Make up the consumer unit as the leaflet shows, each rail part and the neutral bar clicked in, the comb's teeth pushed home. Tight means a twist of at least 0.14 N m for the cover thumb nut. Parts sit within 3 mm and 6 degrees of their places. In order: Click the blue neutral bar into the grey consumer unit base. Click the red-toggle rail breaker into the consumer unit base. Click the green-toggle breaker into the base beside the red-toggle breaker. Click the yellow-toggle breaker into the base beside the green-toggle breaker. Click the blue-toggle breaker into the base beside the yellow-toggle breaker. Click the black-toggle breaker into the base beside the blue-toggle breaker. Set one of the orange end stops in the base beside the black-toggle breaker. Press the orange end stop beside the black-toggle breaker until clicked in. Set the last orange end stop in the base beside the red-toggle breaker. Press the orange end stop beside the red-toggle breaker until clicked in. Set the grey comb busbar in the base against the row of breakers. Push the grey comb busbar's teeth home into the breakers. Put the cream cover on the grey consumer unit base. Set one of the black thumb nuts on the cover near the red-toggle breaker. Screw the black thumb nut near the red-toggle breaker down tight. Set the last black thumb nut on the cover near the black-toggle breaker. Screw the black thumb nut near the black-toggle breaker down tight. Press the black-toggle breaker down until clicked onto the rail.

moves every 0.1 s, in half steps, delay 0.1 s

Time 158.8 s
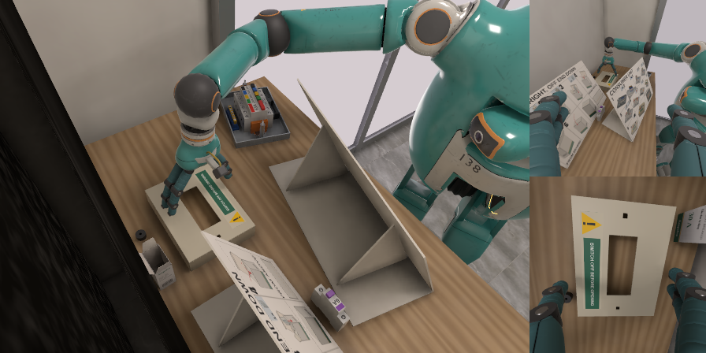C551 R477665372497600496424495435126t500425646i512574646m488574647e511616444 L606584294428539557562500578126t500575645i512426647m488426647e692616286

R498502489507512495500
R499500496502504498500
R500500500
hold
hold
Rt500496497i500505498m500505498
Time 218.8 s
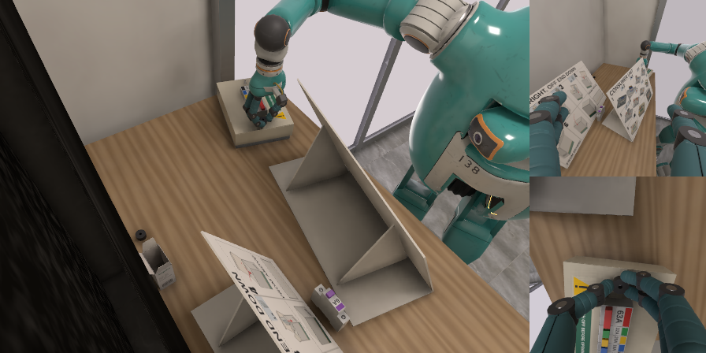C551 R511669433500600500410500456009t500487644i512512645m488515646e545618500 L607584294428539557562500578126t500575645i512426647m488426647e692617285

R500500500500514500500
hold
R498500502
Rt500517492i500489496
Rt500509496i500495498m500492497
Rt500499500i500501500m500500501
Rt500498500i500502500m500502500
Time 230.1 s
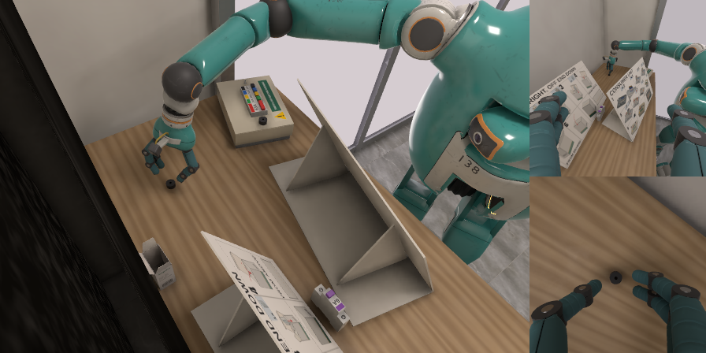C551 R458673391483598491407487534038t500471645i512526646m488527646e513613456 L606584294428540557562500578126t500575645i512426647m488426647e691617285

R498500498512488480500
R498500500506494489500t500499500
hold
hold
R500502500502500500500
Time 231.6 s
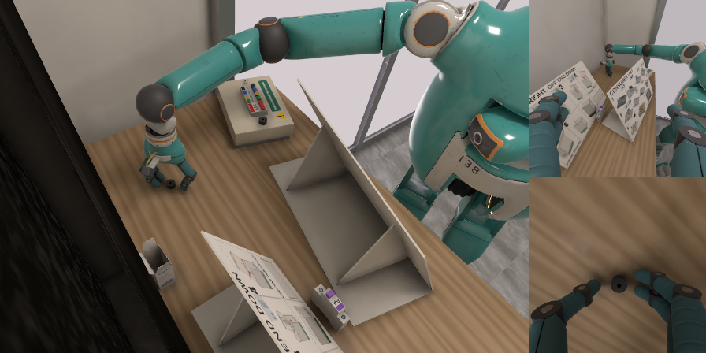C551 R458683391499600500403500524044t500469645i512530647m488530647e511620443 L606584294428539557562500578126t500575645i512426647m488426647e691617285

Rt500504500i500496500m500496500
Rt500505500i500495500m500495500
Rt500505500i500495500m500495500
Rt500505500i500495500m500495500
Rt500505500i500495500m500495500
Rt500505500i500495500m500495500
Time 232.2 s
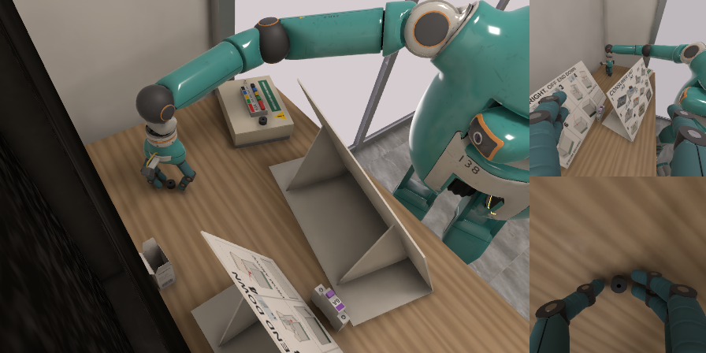C551 R458684391499600500403499524034t500474645i512525647m488525647e511620443 L606584294428539557562500578126t500575645i512426647m488426647e691617285

Rt500505500i500495500m500495500
Rt500505500i500495500m500495500
Rt500505500i500495500m500495500
Rt500505500i500495500m500495500
Rt500505500i500495500m500495500
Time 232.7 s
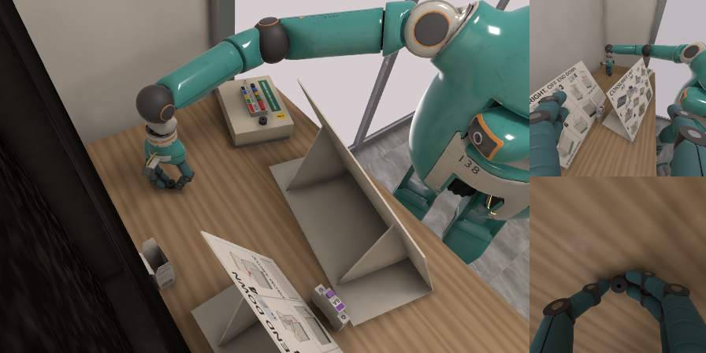C551 R458684391499600500403499524019t500482645i512518647m488518647e511620443 L606584294428539557562500578126t500575645i512426647m488426647e691617285

Rt500501500i500495500m500495500
Rt500503499i500498499m500497499
R500502500t500509496i500494497m500494497
Rt500515494i500491496m500491496
Rt500516493i500490496m500489496
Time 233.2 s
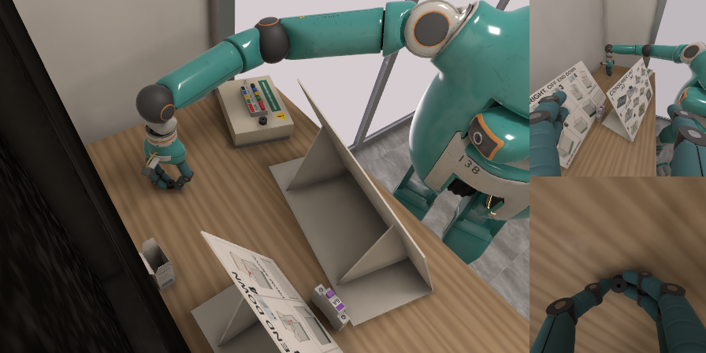C551 R458684391499600500403499524014t500483646i512515647m488514647e511620443 L606584294428539557562500578126t500575645i512426647m488426647e691617285

Ri500489496m500489496
Rm500488496
hold
hold
R500482500
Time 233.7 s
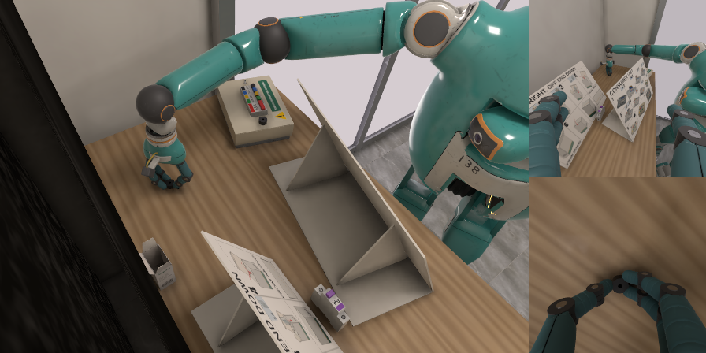C551 R458684391499600500403499524011t500486645i512514646m488514647e511620443 L606584294428539557562500578126t500575645i512426647m488426647e691617285

R502464502498498498500
R507462518493488497500
R514472535484476497500
R520478553479464494500
R524478566475452491500
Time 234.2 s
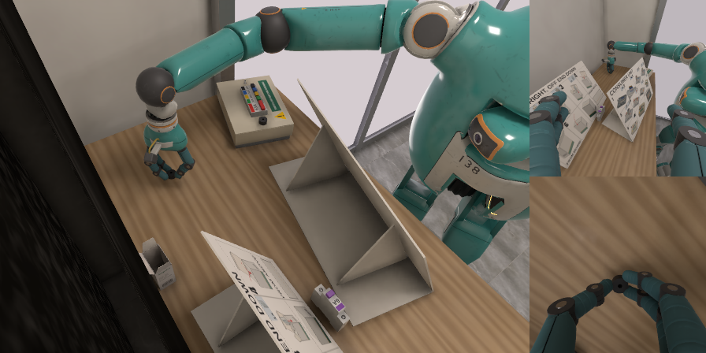C551 R459677395502600494401502515011t500486645i512514646m488514647e512616450 L606584294428539557562500578126t500575645i512426647m488426647e691617285

R527478572473446491500
R531476575473442493500
R532474579473442493500
R535474586475442493500
R536476590480448496500
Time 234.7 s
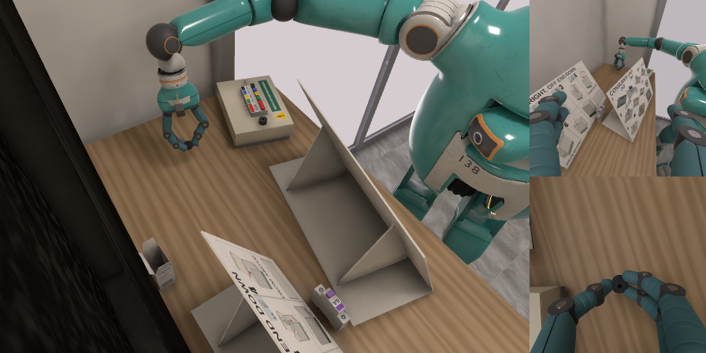C551 R467670414518595474407508463011t500486645i512514646m488514647e519609471 L606584294428539557562500578126t500575645i512426647m488426647e691617285

R537474593484454499500
R540474591492464500500
R542476589498476502500
R544478590507488503500
R546482592515498509500
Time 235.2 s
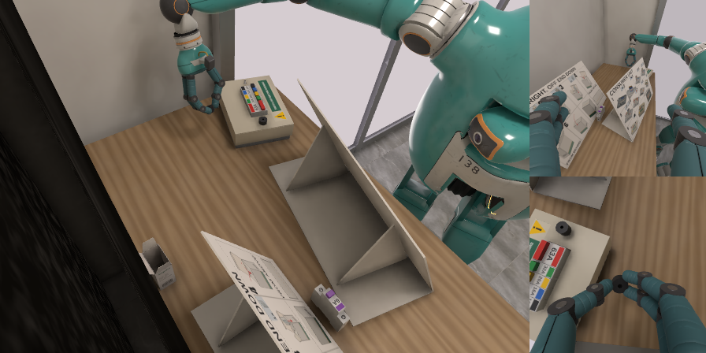C551 R478663439530591471428502431011t500486645i512514646m488514647e529606487 L606584294428539557562500578126t500575645i512426647m488426647e691617285

R551486595521508516500e576486573
R555490596526514521500
R551498583526512523500
R546506568522506523500
R535510549517500519500e567512535
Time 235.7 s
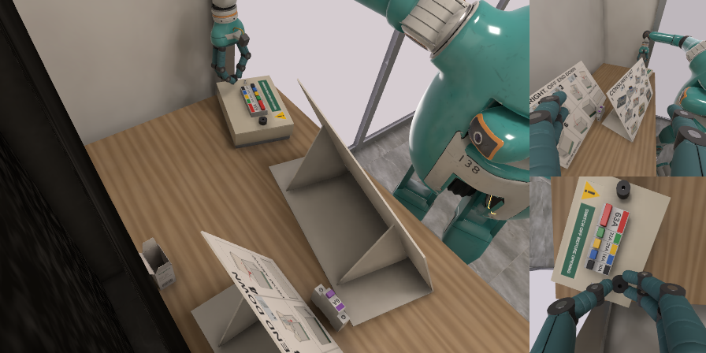C551 R492660465513599489423503436011t500486645i512514646m488514647e550604506 L607584294428539557562500578126t500575645i512426647m488426647e691617286

R528512536512496514500e551526522
R518512524509494508500e532524512
R512508512505496505500
R505504505504498503500
hold
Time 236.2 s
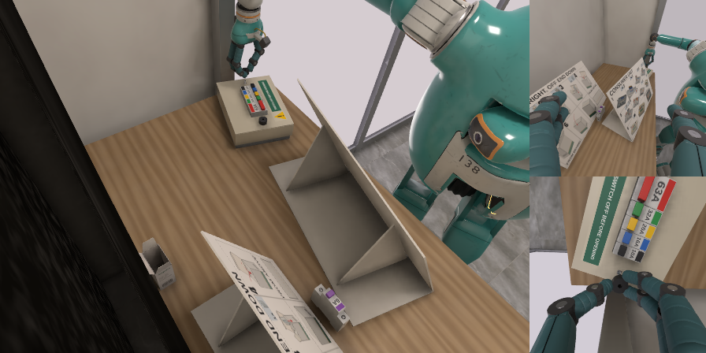C551 R499662474500600499425500434011t500486645i512514646m488514647e563608512 L606584294428539557562500578126t500575645i512426647m488426647e691617286

hold
R498510498498498498500
R499518496
R499518496t500513495m500488495
R500516498
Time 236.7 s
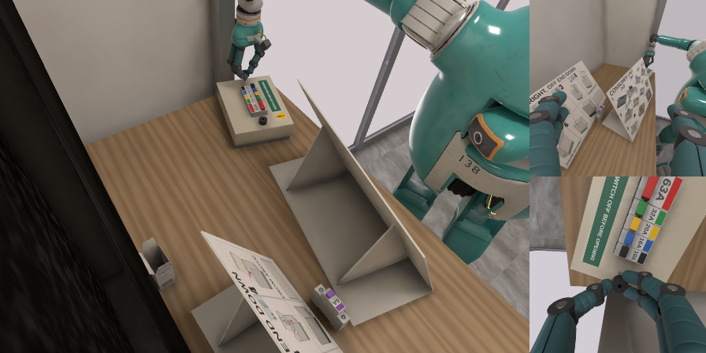C551 R499664474501600500426500433011t500486645i512514646m488514647e563609512 L606584294428539557562500578126t500575645i512426647m488426647e691617286

R500514500
R500510500
R500508500t500512496i500491497m500490496
R500510500t500513494i500490496m500489495
R500512500
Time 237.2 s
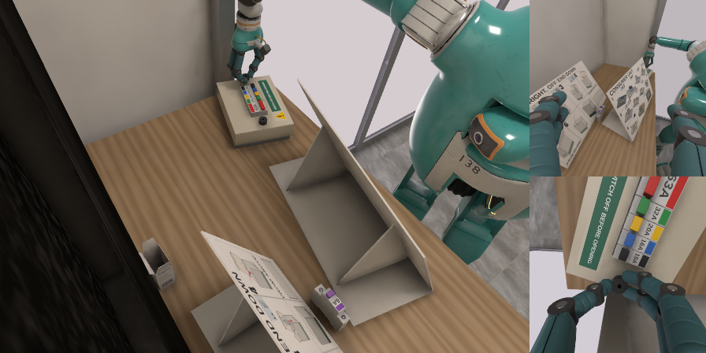C551 R499667474500600500426500433011t500485645i512513646m488513646e563610512 L607584294428539557562500578126t500575645i512426647m488426647e691617286

R500512500t500514494m500490496
R500512502
hold
hold
R500504500
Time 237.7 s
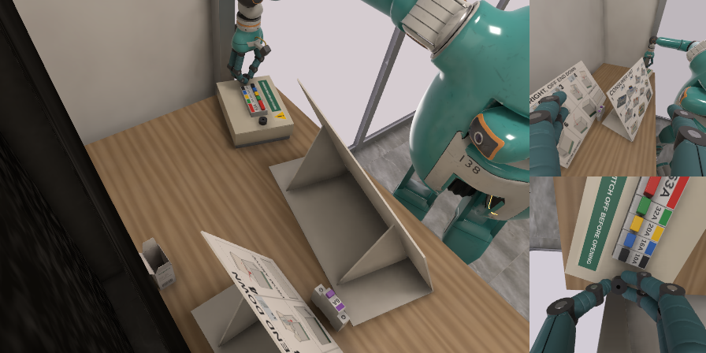C551 R499667474500600500426500433010t500485645i512512645m488512645e563610512 L607584294428539557562500578126t500575645i512426647m488426647e691617286

R500500500
R498500498
R499502496
R498504498
R498504498
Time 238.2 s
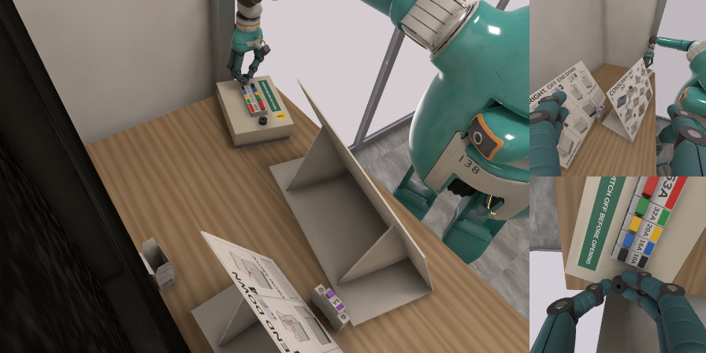C551 R498667473500600500426500433011t500485645i512513645m488513645e562610511 L606584294428539557562500578126t500575645i512426647m488426647e691617286

R500506498
R500506498
R500506498
R500504498
Rt500515494i500493498m500490497
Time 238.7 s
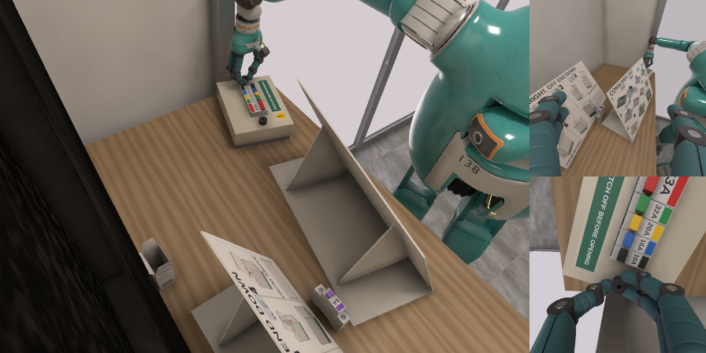C551 R498668473501600500425500433010t500485645i512512645m488513645e562610511 L606584294428539557562500578126t500575645i512426647m488426647e691617286

R500504498
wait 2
R501504496500550500500t500519491i500489495m500486494
R501504496500598500500t500520490i500488495
R501504496498614498500m500485494
R501504496498620498500
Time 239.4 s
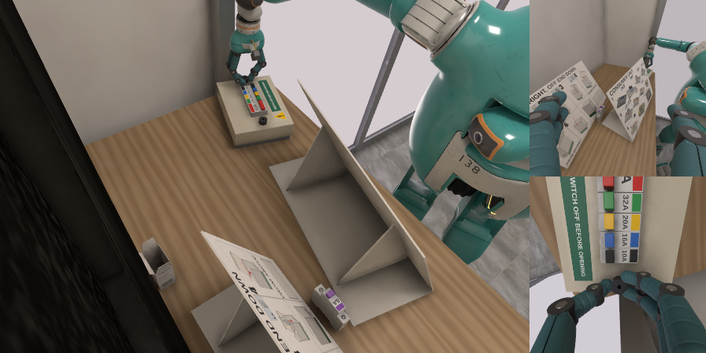C551 R498669473500600500403500474010t500486645i512512645m488513646e562612511 L607584294428539557562500578126t500575645i512426647m488426647e691617286

R500504498498620498500
R500504498500620498500
R500504498500620498500
R500504498498618498500
R500504500498620498500
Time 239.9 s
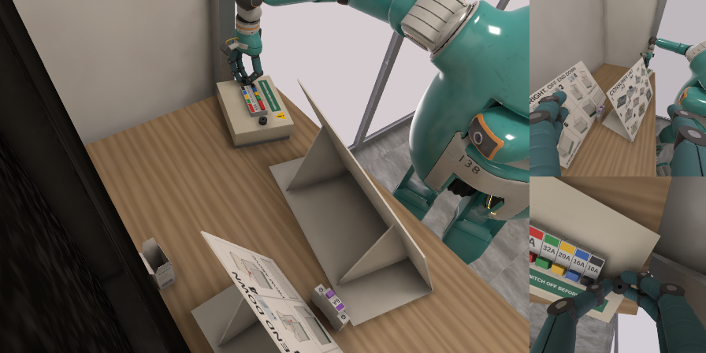C551 R498669473500600500435500576010t500486644i512512645m488513646e562618510 L606584294428539557562500578126t500575645i512426647m488426647e691617286

R500504500500618498500
R500504500500620498500e502494502
R500504500498612498500
R502504500498570498500
hold
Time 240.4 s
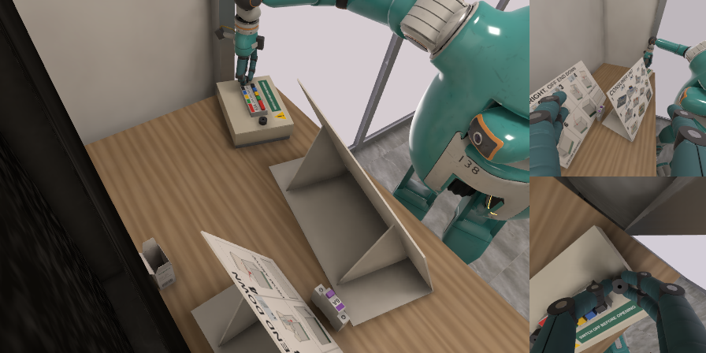C551 R498669473500600500532500595010t500486644i512512645m488513646e562620509 L606584294428539557562500578126t500575645i512426647m488426647e691617285

hold
hold
R500500500500500500500
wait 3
Rt500512495i500492497m500491496
R502502500t500502500i500499500m500498500
Rt500499500i500501500m500501500
R502502498t500498500i500502500m500502500
R502504498t500498499i500503500m500503500
hold
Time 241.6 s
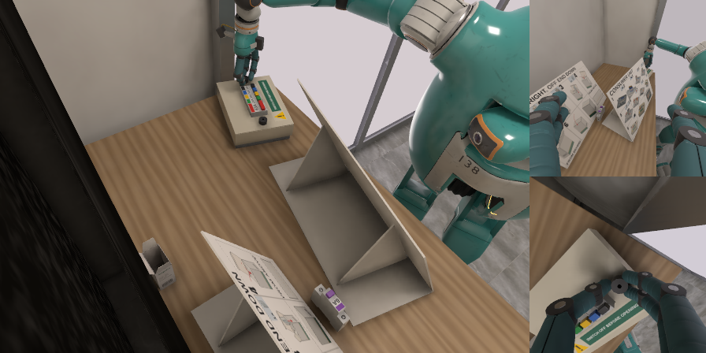C551 R498669473500600500537500593014t500484645i512514645m488515646e562621509 L606584294428539557562500578126t500575645i512426647m488426647e691617285

Rm500502500
Ri500501500m500501500
R502498500500490500500i500501500
R500490500500466500500
R500484500500438500500
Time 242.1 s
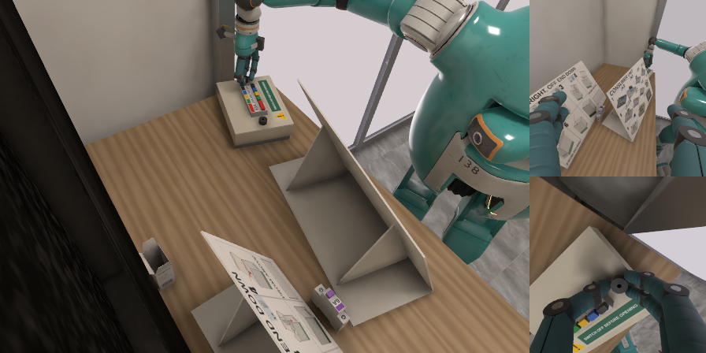C551 R498669473500600500530500595017t500483644i512517646m488517646e562621509 L606584294428539557562500578126t500575645i512426647m488426647e691617285

R500484500500408502500
R500490500502390502500i500499500
R500496500502384502500t500499500i500501500m500501500
R502498500500384500500t500498501i500501501
R502500500500384500500i500502501m500502500
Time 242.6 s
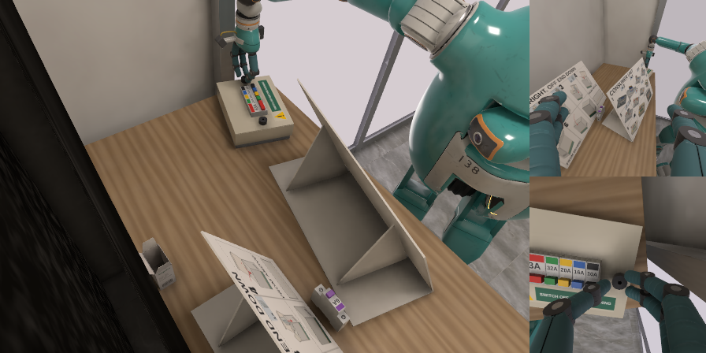C551 R498666472500600500441500580018t500482644i512517646m488517646e562615510 L606584294428539557562500578126t500575645i512426647m488426647e691617285

R502500500500382502500t500498501
R500500500500382502500
R500502502502384502500e501480504
R502506502502382502500
R500510500500394500500t500505500i500495500m500496500
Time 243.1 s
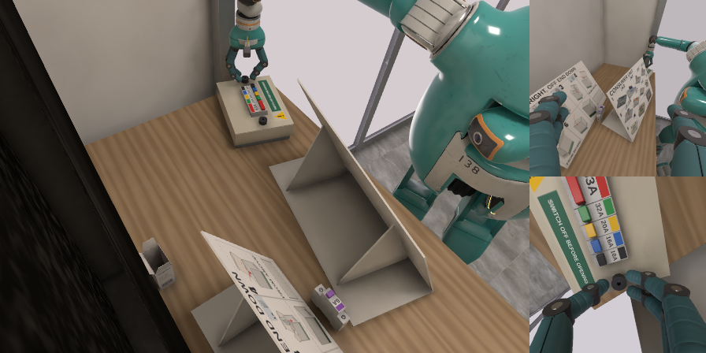C551 R498666473500600500402500482021t500480645i512518646m488519646e562611511 L606584294428539557562500578126t500575645i512426647m488426647e691617285

R500512502500418500500
R500510502500464500500i500495500
R500504500500538500500t500499500i500495500m500496500
R498502498500596500500t500499500i500495500m500501500
R498502498498616500500i500495500
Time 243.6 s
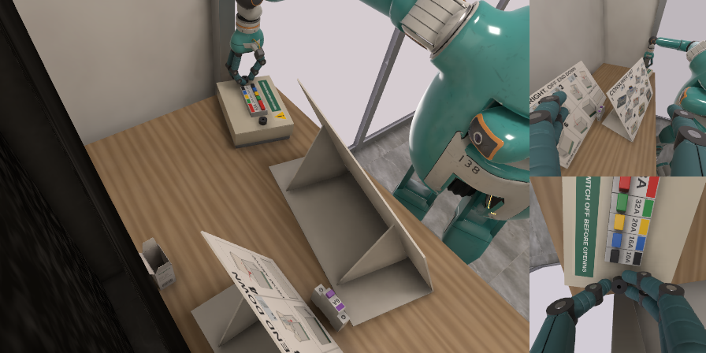C551 R498668473500600500408500460014t500483646i512513647m488516647e562610511 L606584294428539557562500578126t500575645i512426647m488426647e691617286

R500502498498618498500t500505498i500499499m500498499
R500500500500616498500t500512495i500494497m500491497
R500500502500618498500t500519492i500489495m500484495
R500500502500618498500t500520491i500486493m500482493e500512498
R502500502500618498500t500518492m500482493
